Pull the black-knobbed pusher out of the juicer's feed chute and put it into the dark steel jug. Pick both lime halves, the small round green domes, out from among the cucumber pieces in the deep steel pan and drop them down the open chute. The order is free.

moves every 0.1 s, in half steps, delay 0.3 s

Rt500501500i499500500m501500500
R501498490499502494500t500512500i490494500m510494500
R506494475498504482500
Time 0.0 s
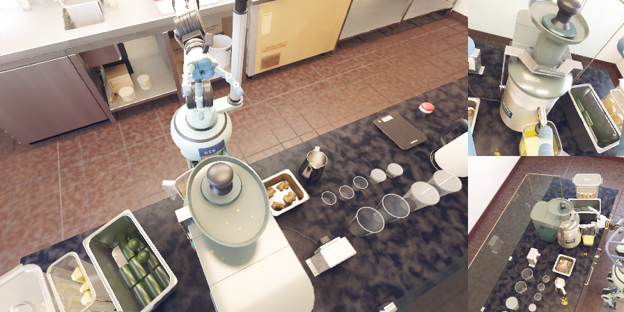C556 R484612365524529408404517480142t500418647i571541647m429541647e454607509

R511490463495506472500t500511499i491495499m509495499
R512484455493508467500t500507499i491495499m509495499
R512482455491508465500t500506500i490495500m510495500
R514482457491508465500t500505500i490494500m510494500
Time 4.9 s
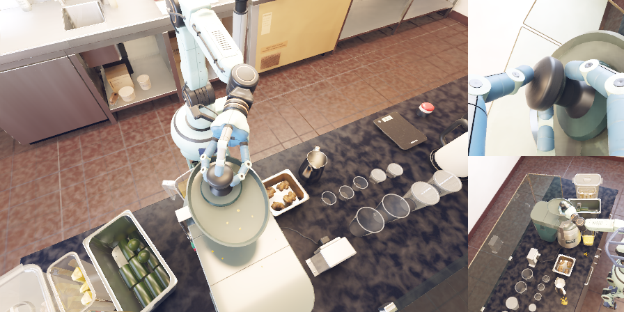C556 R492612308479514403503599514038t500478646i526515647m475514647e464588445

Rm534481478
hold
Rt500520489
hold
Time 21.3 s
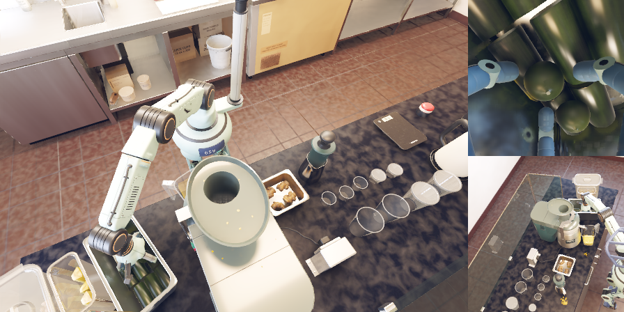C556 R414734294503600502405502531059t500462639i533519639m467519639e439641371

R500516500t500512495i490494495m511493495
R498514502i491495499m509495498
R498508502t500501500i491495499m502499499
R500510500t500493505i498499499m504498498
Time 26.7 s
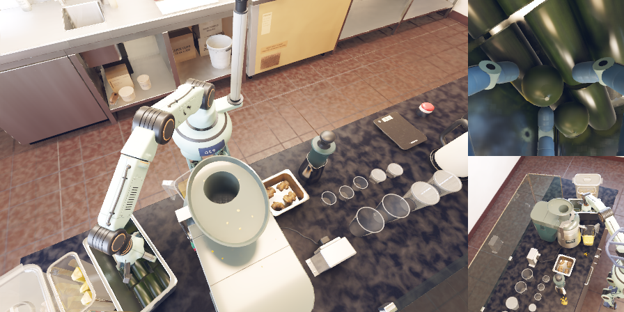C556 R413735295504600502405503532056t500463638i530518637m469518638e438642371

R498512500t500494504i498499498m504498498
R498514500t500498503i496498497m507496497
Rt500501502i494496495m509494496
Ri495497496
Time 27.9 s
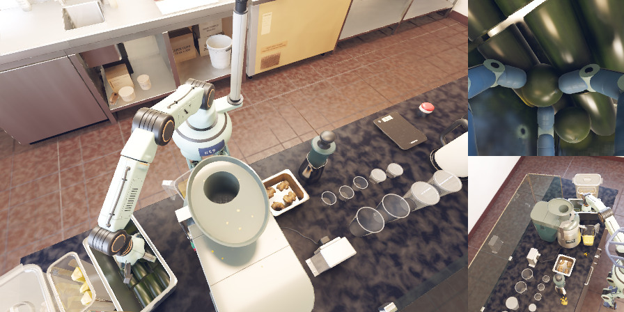C556 R413737295505600502405504532036t500470634i519511631m478513632e438642370

R500468500t500504495i494498499m507497499
R500478500
Rt500506500i498500502m503500502
Rm501500502
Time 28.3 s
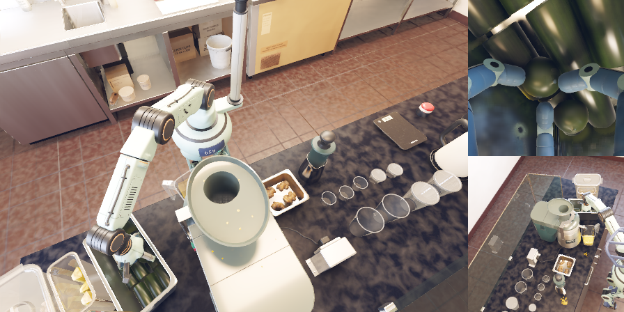C556 R413733295505600502405504532033t500470635i519510631m480510631e438641371

Rt500505501i500500502
Rt500505500
Rt500501500
Rt500502498i496498498m503498498
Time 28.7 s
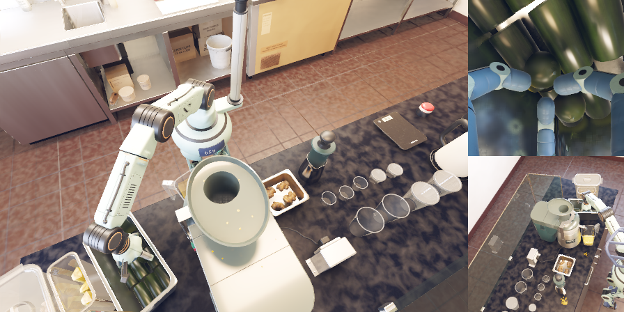C556 R413730295505600502405504532022t500477633i515509632m485508632e438640372

R496494504t500499500i499499500m501500500
R489482513t500493504i507504504m492504504
R482480520500500502500t500486506i517510507m483510507
R478488522t500485505i518511506m482510506
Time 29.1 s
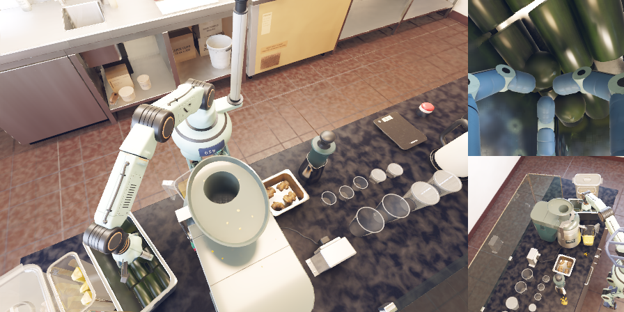C556 R413730295505600503405504532017t500480632i513508632m487508632e438640372

R476494522500498504500
R474500524501498506500
R474500524501498506500
R476500522501498506500
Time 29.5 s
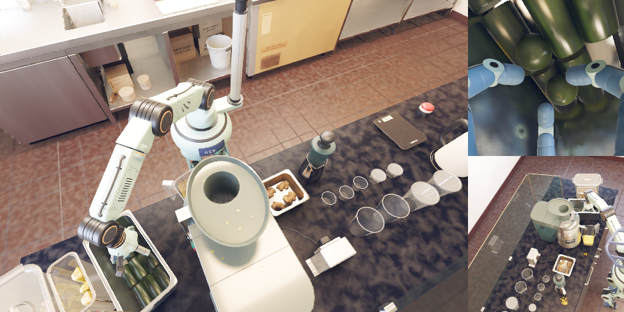C556 R409727299503600502405503531050t500466638i528516638m472516638e437636374

R481500516
R491500507502500502500
Rt500499501
hold
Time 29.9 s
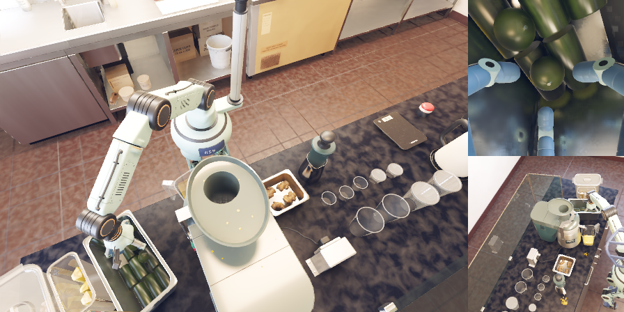C556 R404727304499600503405499530057t500464638i532519639m468518639e437632377

hold
R500504500
R500518500
R502532500
R502538500
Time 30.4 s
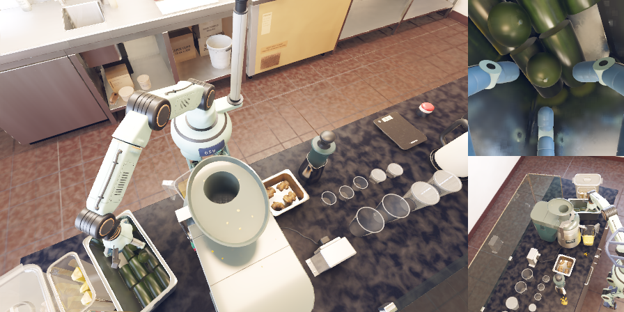C556 R403727305499600503405498530058t500463639i532519639m468518639e436632377

R500536502
R500524502
R500510500t500502498i495497494m505497494
R498510500t500512494i490494494m510494494
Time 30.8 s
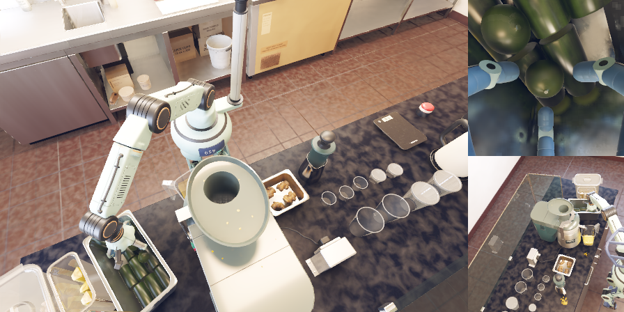C556 R403733305499600504405498530058t500463639i532519639m468518639e436634376

R498512500i490494495m510495495
R498512502i491495498m509495498
R500508500t500501500i493495499m507496499
R500506500t500493504i497498497m504497497
